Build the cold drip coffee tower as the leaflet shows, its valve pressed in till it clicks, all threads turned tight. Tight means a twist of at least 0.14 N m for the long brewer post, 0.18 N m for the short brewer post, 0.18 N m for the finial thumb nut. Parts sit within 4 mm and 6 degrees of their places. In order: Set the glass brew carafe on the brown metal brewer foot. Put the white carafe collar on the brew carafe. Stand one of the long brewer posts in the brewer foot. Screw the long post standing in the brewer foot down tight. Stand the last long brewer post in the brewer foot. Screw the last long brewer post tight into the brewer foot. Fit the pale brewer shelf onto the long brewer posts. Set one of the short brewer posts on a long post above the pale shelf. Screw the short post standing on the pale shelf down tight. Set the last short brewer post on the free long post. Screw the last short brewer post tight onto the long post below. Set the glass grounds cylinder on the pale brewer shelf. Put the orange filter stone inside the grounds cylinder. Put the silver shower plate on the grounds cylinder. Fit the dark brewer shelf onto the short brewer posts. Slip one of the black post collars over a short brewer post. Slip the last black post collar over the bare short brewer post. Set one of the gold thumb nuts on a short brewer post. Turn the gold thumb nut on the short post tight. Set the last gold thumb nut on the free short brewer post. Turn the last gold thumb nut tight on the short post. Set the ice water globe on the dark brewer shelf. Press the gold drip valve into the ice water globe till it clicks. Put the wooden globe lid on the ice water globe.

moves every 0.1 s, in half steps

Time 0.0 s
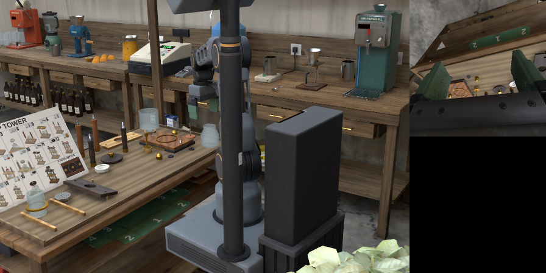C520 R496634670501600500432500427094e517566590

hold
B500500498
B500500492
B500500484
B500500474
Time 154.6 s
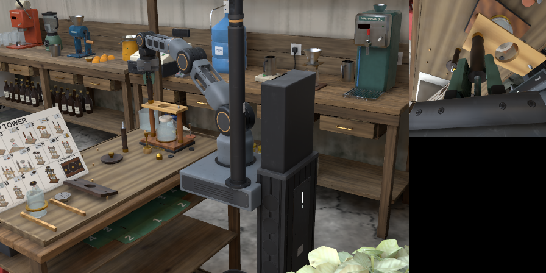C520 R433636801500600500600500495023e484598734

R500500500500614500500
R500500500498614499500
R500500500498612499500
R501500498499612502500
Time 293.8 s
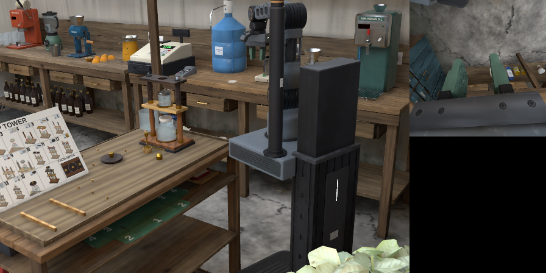C520 R553611795500600500413500550036e578556714

B519501568
B518501569
B517501565
B515501557
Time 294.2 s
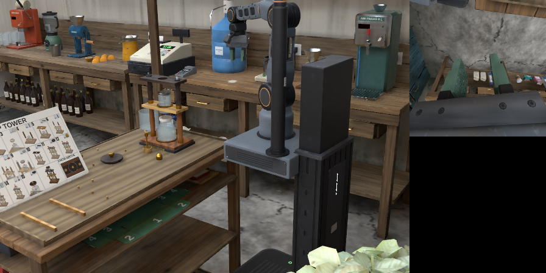C520 R534611794500600500406500533036e572556719

B512501546
B508500532
B504500517
R502500501
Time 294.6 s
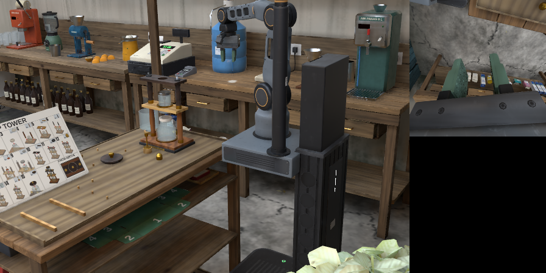C520 R523611791500600500403500524036e569556720

hold
R502500501
hold
hold
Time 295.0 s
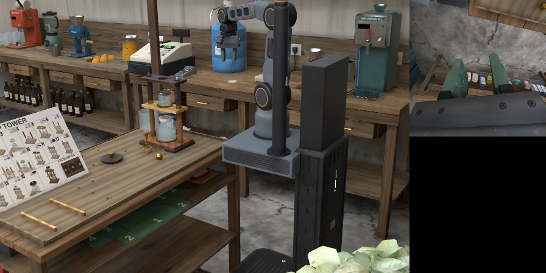C520 R524612791500600500403500524036e569556720

B502500500
B509500500
B518500499
B519500498
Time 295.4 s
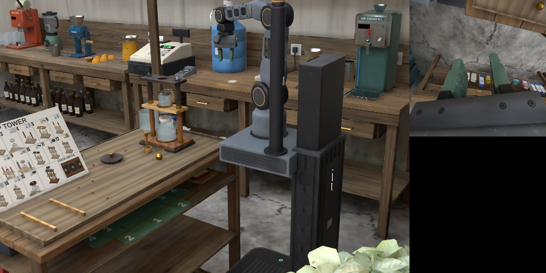C520 R519611794500600500403500523036e566556722

hold
hold
hold
hold
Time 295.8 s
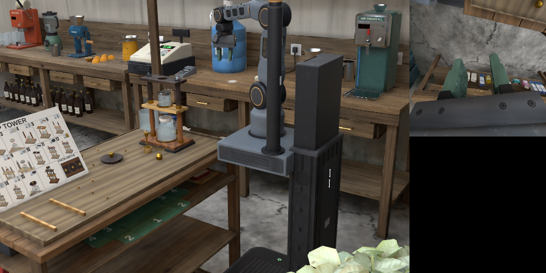C520 R519611795500600500403500524036e564556724

hold
hold
hold
hold
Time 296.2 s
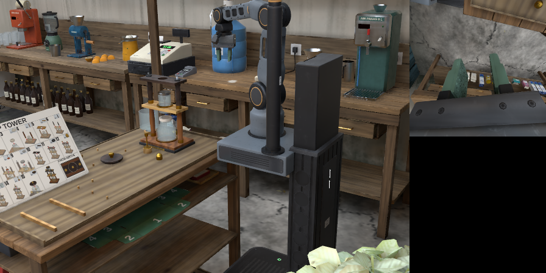C520 R519612795500600500403500524036e564556724

hold
hold
R492508488500500500508
R483518473500498500500
R468534452500490500500
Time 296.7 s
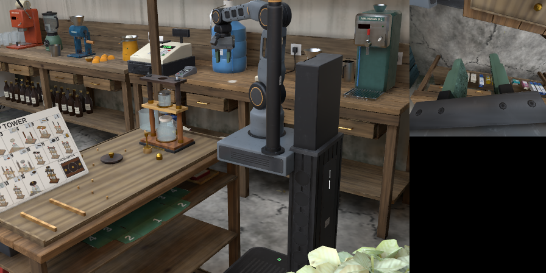C520 R517613792500600500403500523036e565556723

R456546434500482500500
R447554419500476500500
R445558414500472500500
R443560413499468502500
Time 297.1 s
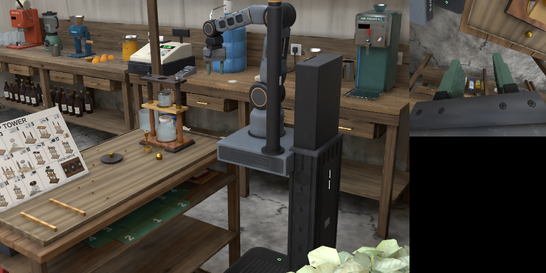C520 R506624777501600501400501507044e569557723

R443560413499464502500
R443560413499462502500
R441560412498460499500
R440564416498458499500
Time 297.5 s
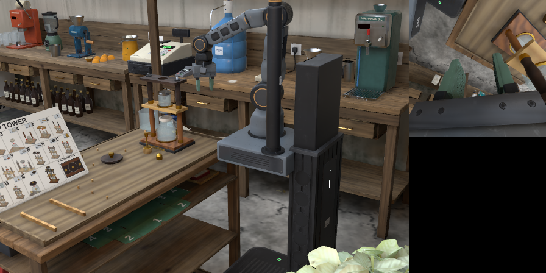C520 R494637759501600501402501480044e567556728

R436566421499458502500
R430568429499458502500
R425570440499456502500
R418576452497458501500
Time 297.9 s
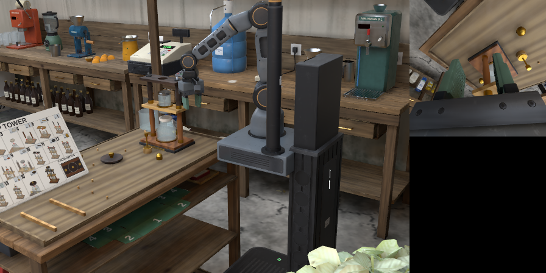C520 R482649745501600501411501455044e550556733

R415578464497458501500
R410578482499460502500
R407578493499462502500
R409580505499464502500
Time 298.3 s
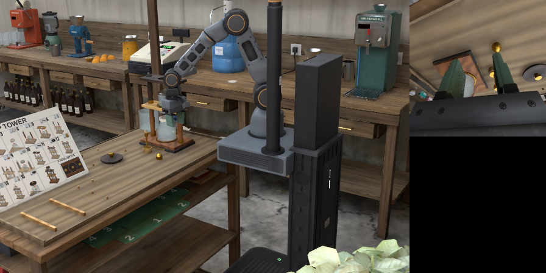C520 R462668739501600500431501428044e525563734

R412582508499466502500
R422584510499472502500
R433584509501478503500
R456566507501484503500
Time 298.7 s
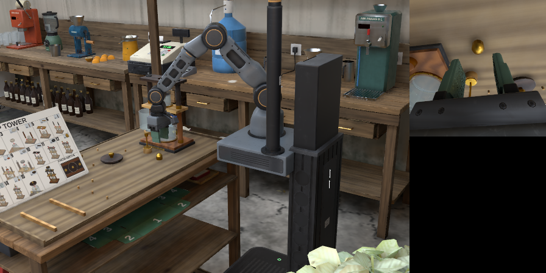C520 R445685740500600500447500415044e506576736

R479546504499490502500
R492522503
hold
hold
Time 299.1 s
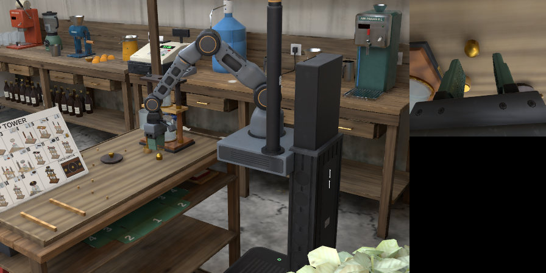C520 R442691741500600500451500413044e501581736

R502500501
R502502501
R503510503
R506520507
R507538509
